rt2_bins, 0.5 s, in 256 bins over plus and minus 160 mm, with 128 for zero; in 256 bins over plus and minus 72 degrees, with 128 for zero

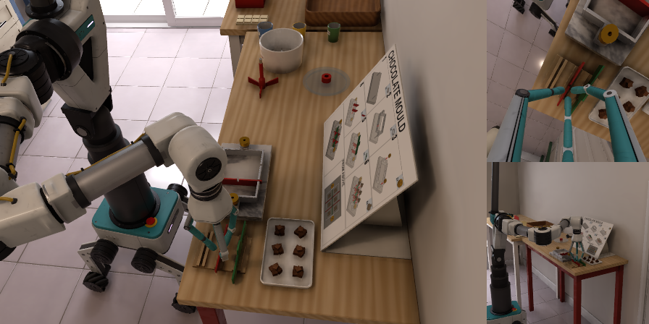R 523 -367 45, 0 0 -100, 100 8 0, 15, tips 0 -14 198, 12 7 198, -12 7 198. Base. Camera 765 -806 847, -24 64 -74, 96 26 -8

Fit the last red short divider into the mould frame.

0 128 128 117 128 128 128 245 128 129 129 129 129 130 127 128 130 128 128 128
